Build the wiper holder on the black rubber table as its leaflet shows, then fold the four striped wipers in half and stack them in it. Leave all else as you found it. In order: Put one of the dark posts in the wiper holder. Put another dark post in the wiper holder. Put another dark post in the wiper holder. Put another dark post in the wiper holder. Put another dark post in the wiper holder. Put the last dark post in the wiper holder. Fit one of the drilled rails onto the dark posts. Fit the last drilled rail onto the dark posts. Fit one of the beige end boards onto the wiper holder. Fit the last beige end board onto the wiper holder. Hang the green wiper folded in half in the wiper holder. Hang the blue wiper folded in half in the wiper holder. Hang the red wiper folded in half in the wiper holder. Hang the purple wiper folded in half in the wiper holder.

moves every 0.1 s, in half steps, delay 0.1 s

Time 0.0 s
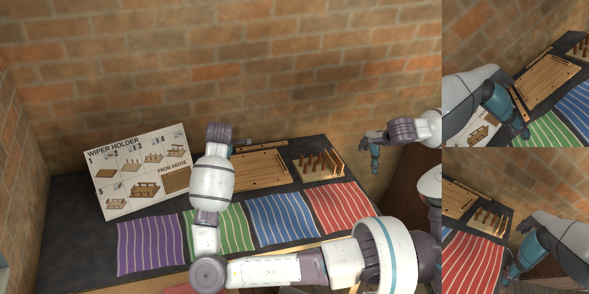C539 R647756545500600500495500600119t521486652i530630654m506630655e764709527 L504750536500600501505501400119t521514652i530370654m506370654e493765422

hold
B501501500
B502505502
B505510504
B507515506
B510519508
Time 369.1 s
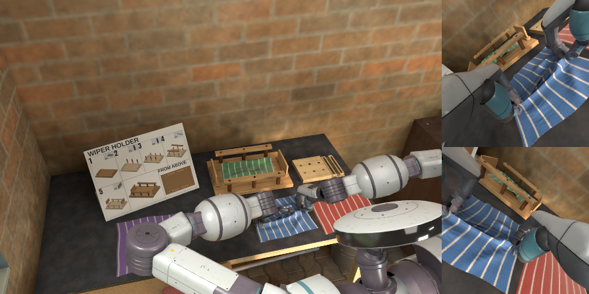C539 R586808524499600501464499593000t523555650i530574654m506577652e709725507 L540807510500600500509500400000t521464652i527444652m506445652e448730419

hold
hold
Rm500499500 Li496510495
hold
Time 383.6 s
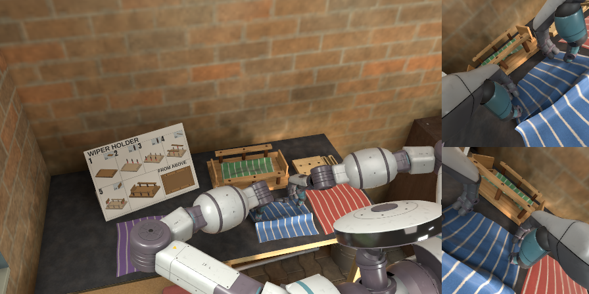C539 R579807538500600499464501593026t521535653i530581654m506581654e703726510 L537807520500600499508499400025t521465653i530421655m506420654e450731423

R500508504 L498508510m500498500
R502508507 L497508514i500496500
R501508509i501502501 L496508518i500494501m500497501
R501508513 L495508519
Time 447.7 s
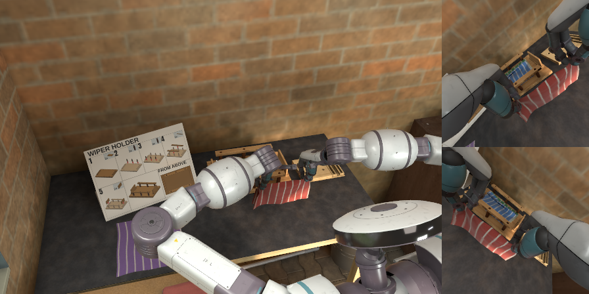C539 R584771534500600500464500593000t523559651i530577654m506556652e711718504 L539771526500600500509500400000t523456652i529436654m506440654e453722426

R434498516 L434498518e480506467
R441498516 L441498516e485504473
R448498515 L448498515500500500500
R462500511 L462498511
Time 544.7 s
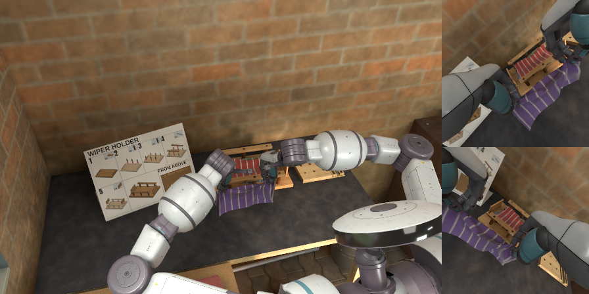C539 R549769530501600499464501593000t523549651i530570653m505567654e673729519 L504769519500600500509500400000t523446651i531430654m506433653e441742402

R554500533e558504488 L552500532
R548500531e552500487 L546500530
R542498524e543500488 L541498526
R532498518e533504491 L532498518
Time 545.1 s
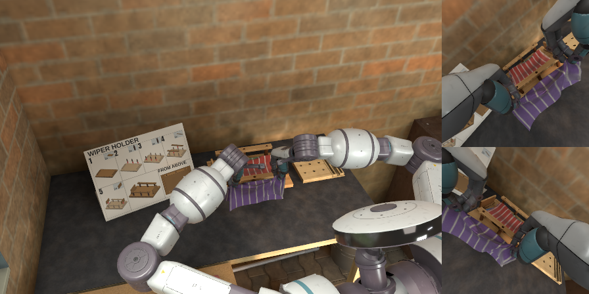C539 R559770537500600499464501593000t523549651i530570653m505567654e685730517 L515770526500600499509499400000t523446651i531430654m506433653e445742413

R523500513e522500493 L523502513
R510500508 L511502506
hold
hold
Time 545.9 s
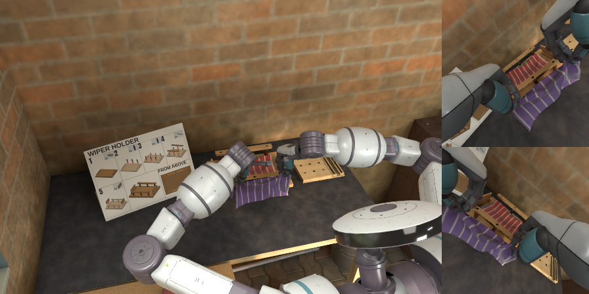C539 R564769540500600499464501593000t523549651i530570653m505567654e690730515 L520769529500600500509500400000t523446651i531430654m506433653e448742418

hold
hold
hold
hold
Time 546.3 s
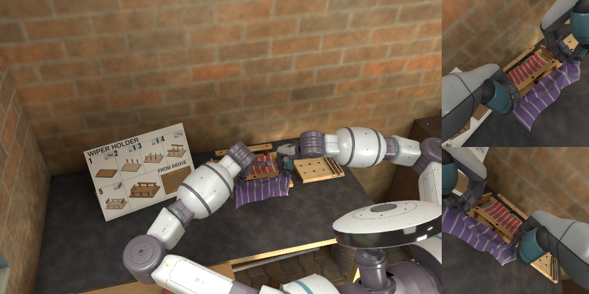C539 R564769540500600499464501593000t523549651i530570653m505567654e690730515 L520769529500600500509500400000t523446651i531430654m506433653e448742418

hold
hold
R498500506 L500500506
R497500514502500501500 L499498515502500501500
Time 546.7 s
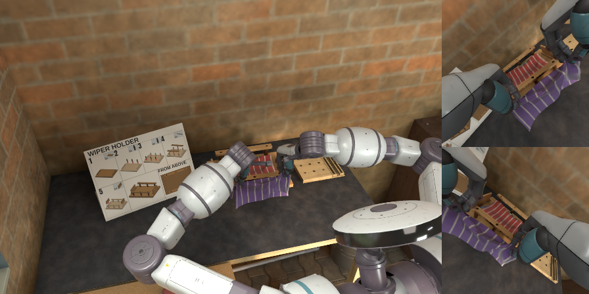C539 R564769540500600499464501593000t523549651i530570653m505567654e690730515 L520769529500600500509500400000t523446651i531430654m506433653e448742418

R496500522 L495500524
R495500530502500501500 L493500531
R494500538 L492500538502500501500
R493500542504500501500 L493498542e511496521
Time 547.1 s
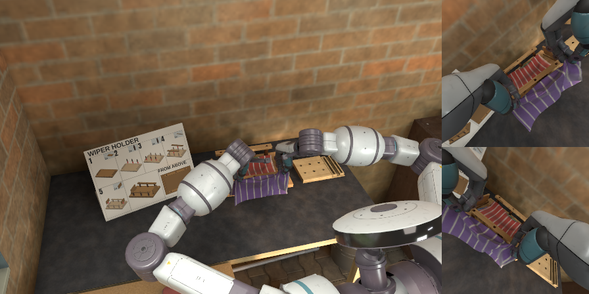C539 R563769545500600500464500593000t523549651i530570653m505567654e689731515 L518769534500600500509500400000t523446651i531430654m506433653e449742421

R492500544 L492500544504500501500e514494525
R490502543503500503500 L492500544e513498522
R492504544503502503500 L492502544504500500500e512504519
R492506544506500502500 L490504543506500500500e512504519
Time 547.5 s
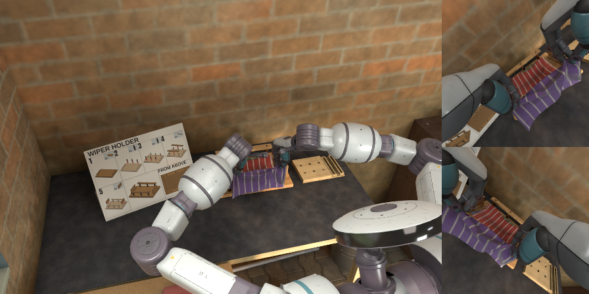C539 R561769554499600502464498593000t523549651i530570653m505567654e687731516 L517769543499600502509502400000t523446651i531430654m506433653e451742425

R492506544506500502500 L490506543506498500500
R490506543506500502500 L492504544506500500500
R490508543e490502503 L492506544506500500500
R493510542506500502500e493500502 L491510541
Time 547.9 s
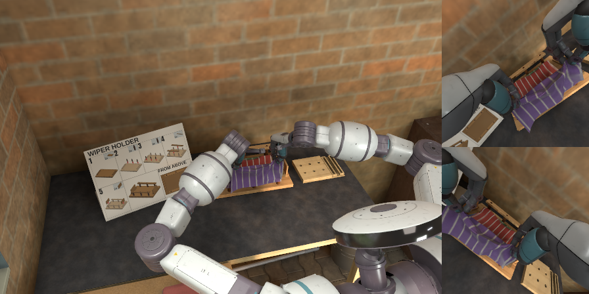C539 R560771563498600505464494593000t523549651i530570653m505567654e685733517 L515770552500600506509506401000t523446651i531430654m506433653e454743429

R492514540506500502500 L490516539506500502500
R493520536506500502500 L490518537506500500500
R491526535506500502500 L491524535506500500500
R493528536507500503500 L491526535508500501500
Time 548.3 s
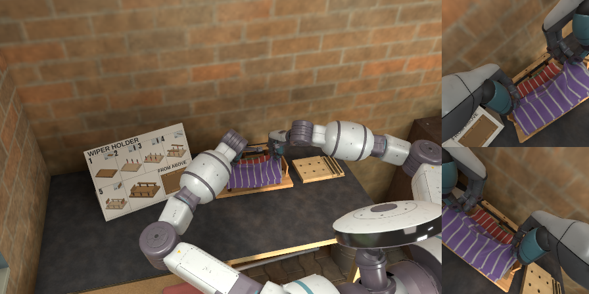C539 R558774571497600508464491593000t523549651i530570653m505567654e683734517 L513773560499600509509509401000t523446651i531430654m506433653e456745433

R493530536507500503500 L491528535
R494528534506500502500 L492528533506500500500
R493528531506500502500 L494528534508500501500e506510507
R494532532507500503500 L493532529508500501500e506514507
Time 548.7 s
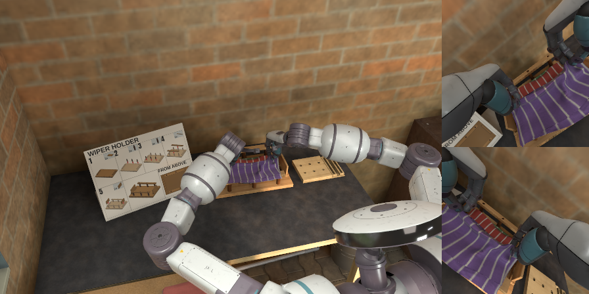C539 R556780578495599512464487592000t523549651i530570653m505567654e682738518 L511779567499599513509513401000t523446651i531430654m506433653e459748435

R493534529507500503500 L491532529508500501500e505516504
R496534528507500503500 L492534527508500501500
R494534528507500505500e496514500 L493532529508500501500
R495532530507500505500 L493532529508500501500
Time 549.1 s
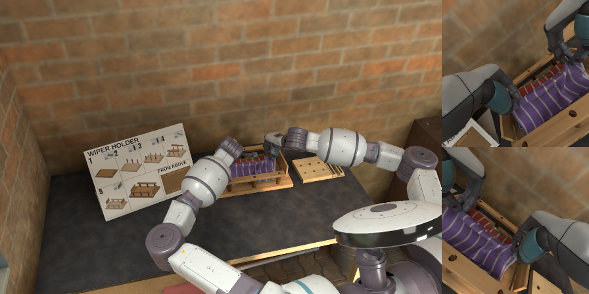C539 R555786584494598517464482592000t523549651i530570653m505567654e680742518 L510786573498598518509518402000t523446651i531430654m506433653e460751436

R494526534507500503500 L492526533508500501500
R494522534507500503500 L489522534506500500500
R493516536 L489514534506500500500
R496512533504500501500 L491510531m500502499
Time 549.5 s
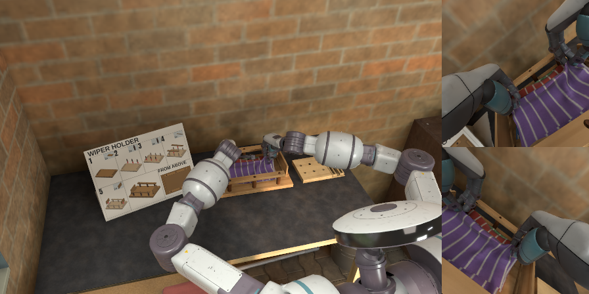C539 R554792592492597521465477591000t523549651i530570653m505567654e678746518 L508791581498597523509523403000t523446651i531430654m506433653e463756439

R496508526504500501500 L493508523504500501500
R498506516 L494504517
R499502508
R499500502502500501500
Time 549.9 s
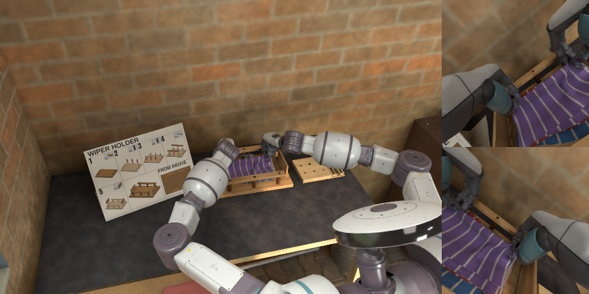C539 R553793596491597522465476591000t523549651i530570653m505567654e677747518 L506792585497597524509524403000t523446651i531430654m506434653e464757441

L500500500
hold
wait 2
R500502500t500509497i500494498m501496498 L501502498t500492497i499509497m500501500
R501502498t499501500i499500500m500502499 L501504498t499502500i499502499m500496501
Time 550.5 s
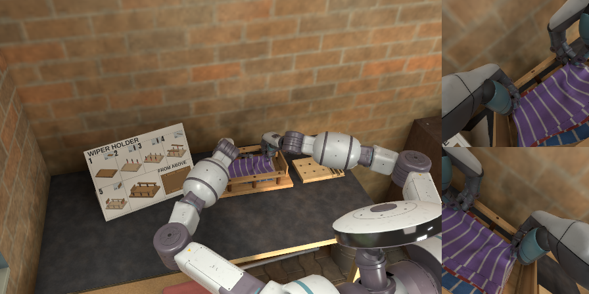C539 R553793596491597523465475590000t523549651i530570653m505567654e677747518 L506792585497597524509524403000t523446651i531430654m506434653e465757441

R501504496t499491502i500506501m500509500 L501506498t499512502i499494500m500490501
Rt498488502i500508501m500511500 L501504498t499516503i500491501m500488502
R501504496t499488502i500508501m500511501 L501504498t499515502i500490501
Rm500505501 L499502497t499508501i500495501m500496501
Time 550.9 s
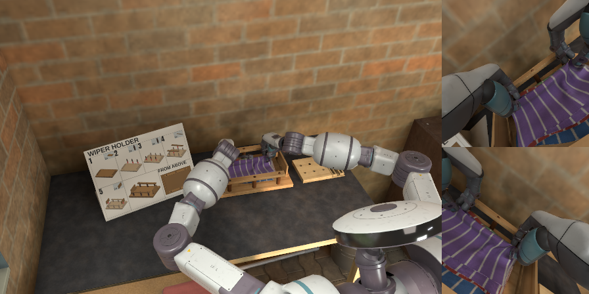C539 R553794596491597523465475590011t522543652i530574654m506574654e677748518 L506793585497597524509524403009t522455652i530426654m506425654e465757441

Rt500498500 L499502497t500503500
R501500498 L501500498
R501498498 L501498498
R501496498e502488501 L501494498
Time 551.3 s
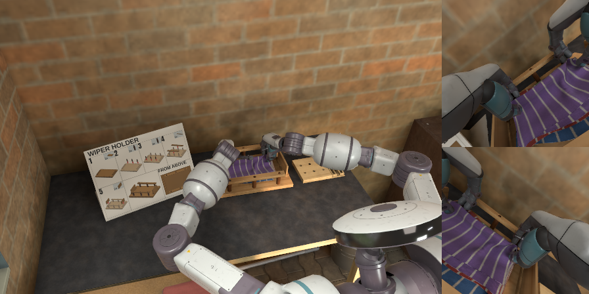C539 R553794595491597523465475590021t521537653i529579654m506579655e678748518 L507793584497597524509524403021t521463653i530421655m506421655e464758440

R500492500e502488501 L501490498
R499486497t500500501 L501486498
R501482498 L501482498
R501476496 L501478498e496484499
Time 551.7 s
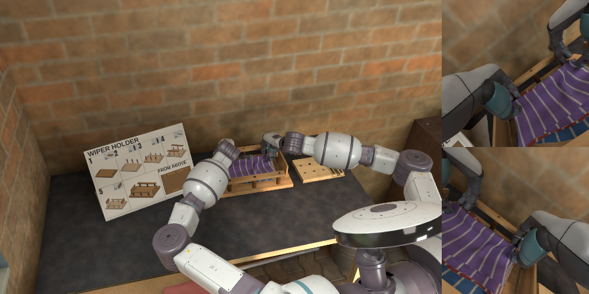C539 R553793595491597523465475590021t521537653i529579654m506579655e678746518 L507792584497597524509524403021t521463653i530421655m506421655e464757440

R501470496 L500472496e494478498
R501464492 L500466494
R502460488 L502462488
R504458484 L504460484
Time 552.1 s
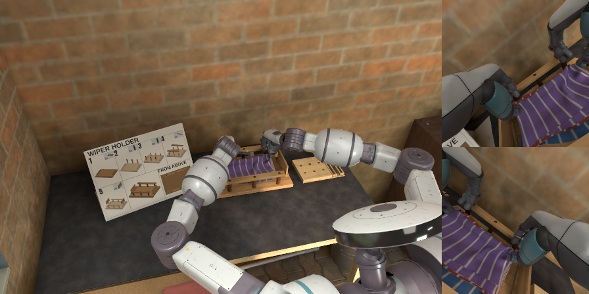C539 R554786594491597523465475590021t521538654i529579654m506579655e678743518 L507785583497597524509525403021t521463653i530421655m506421655e463753440

R506458479 L504460478
R508460473e511476498 L507462475
R508468467e511478498 L509470469
R507474469 L507476469
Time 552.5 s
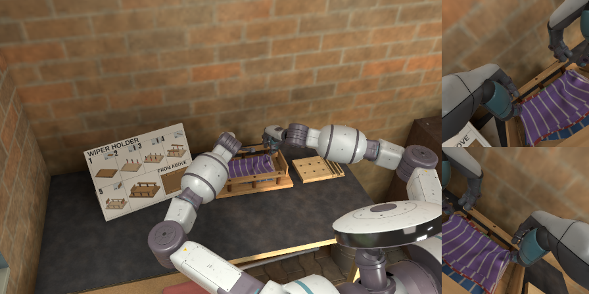C539 R555779590491597523465475590021t521538654i529579654m506579655e680740518 L508779579497597524509525403021t521463653i530421655m506421655e461751438

R504488478 L504488478
hold
hold
hold
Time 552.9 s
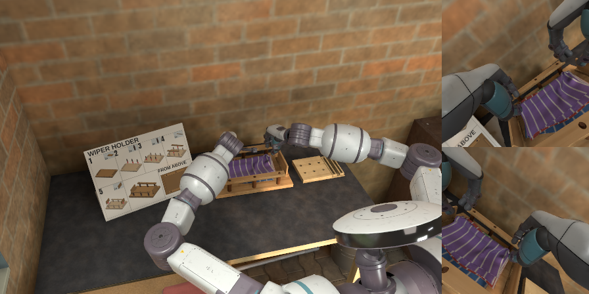C539 R556775585491597523465475590021t521538654i529579654m506579655e682738517 L509775574497597525509525403021t521463653i530421655m506421655e459749436

hold
R499502502t500505500i500498501m500496500 L499502502t500497500i500504500m500504500
R498506506t500506500i500496501m500494500 L498506506t500495500i500505500m500506500
R496514509t500506500i500495500 L498512510i500506500
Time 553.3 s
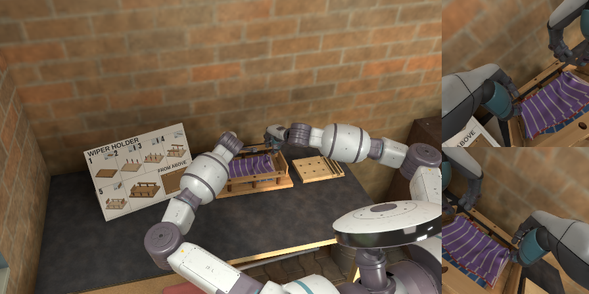C539 R555775586491597523465475590018t521539654i529578655m506577655e682738517 L509775575497597524509524403019t522462653i530423655m506423655e459750436

R495518513t500505499i500493499m500494499 L500518513501500498500t500496500i500506500m500505500
R494520515t500504499i500496499m500498499 L499522515t500496500
R494522517498500499500t501509497i500494498m500497498 L498522516
R492522516t500501500i500498500m500499500 L497522518500500500500t500498499i500503499m500502499
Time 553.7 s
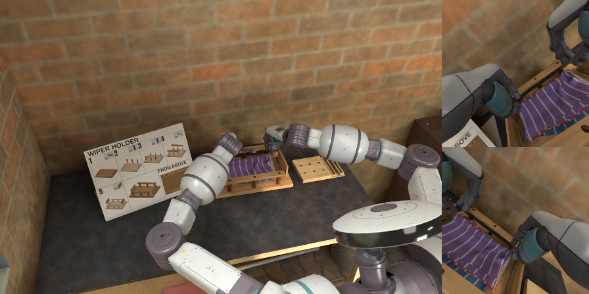C539 R555778588491597523465475590006t522545653i529572654m506571654e681740518 L509779577498597524509524403008t522457653i530429655m506429655e460751437

R492524516t500503499i500498499m500499500 L497524518t500493498i500506498m500503499
R494524515t500507497i500495498m500497499 L498526516t500501500i500500499m500501500e507504509
R497526514t499497501i500501501m500500501e493506502 L499526515t500497500i500502500m500501500
R496526511t500499500i500501500m501500500 L500524513t500494498i500503499m500502499
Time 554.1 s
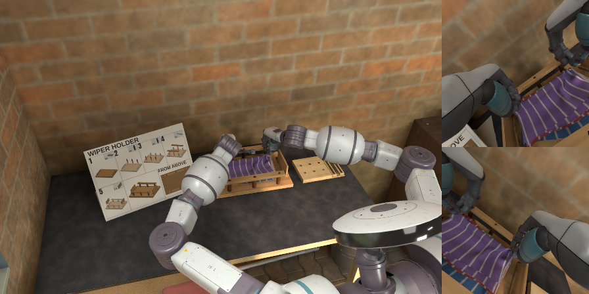C539 R553783591491597522465477591000t522550651i529568653m506570654e678742518 L508783581498597524509524403000t522452652i530433653m506431654e462753439

R496526511t500499500i500500501m500501500 L500526511t501490497i500506498m500503498
R496528509t500497501i500501500m500501500 L498528510t500503501i500497501m500498500
R495528509i500501501 L498530510m500497501
R495528507 L499528508i500496501
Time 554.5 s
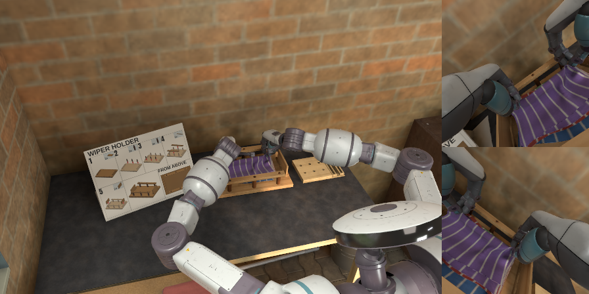C539 R553789593491597522465476591000t522549651i529569654m506570654e677744518 L508789583498597524509524403000t522450651i530434653m506433653e464755440

R498530506 L500528504
R500526504 L499526504
R499522502e498506499 L499524504
R499516502e500498500 L499518502
